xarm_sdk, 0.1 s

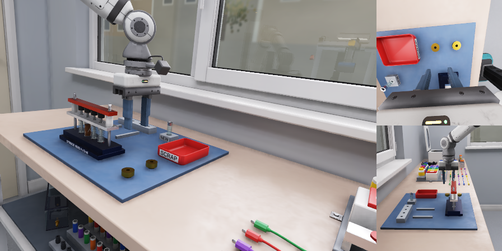R 477 -389 117, 1 -1 -100, -100 1 -1, 42. Base. Camera 68 -847 284, 78 57 -26, 61 -79 10
arm.set_servo_cartesian([477.1, -389.0, 116.7, -179.6, -0.5, -90.8])
arm.set_gripper_position(326)
base.move(0.0, 0.0, 0.0)

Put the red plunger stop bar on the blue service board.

arm.set_servo_cartesian([470.6, -354.1, 157.5, -179.7, -0.3, -90.8])
base.move(0.1, 0.0, 0.0)
